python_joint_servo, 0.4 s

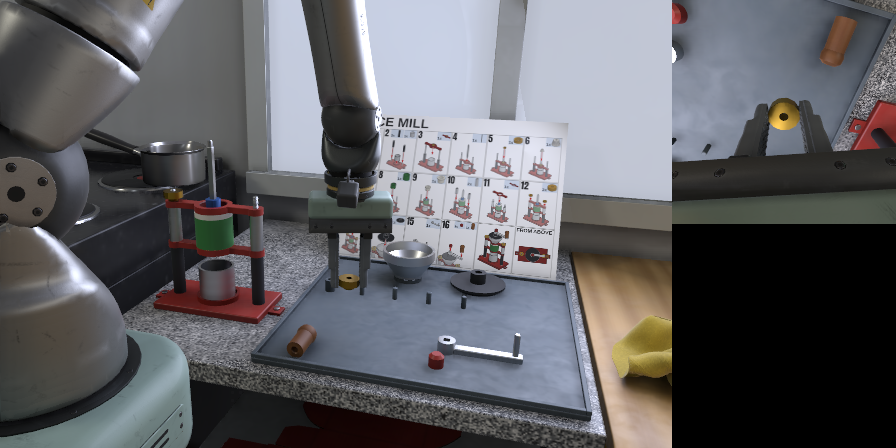R joints 36 33 19 120 -21 29 -20, 449 -151 92, 1 0 -100, -31 95 0, 28. Torso joints 564. Camera -289 -352 414, 91 27 -30, 29 -96 1
arm.servo_j([0.627, 0.582, 0.324, 2.099, -0.363, 0.507, -0.353])
arm.gripper.move(0.028)
torso.move(0.564)

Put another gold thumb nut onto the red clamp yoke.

arm.servo_j([0.605, 0.476, 0.475, 2.081, -0.338, 0.662, -0.508])
arm.gripper.move(0.000)
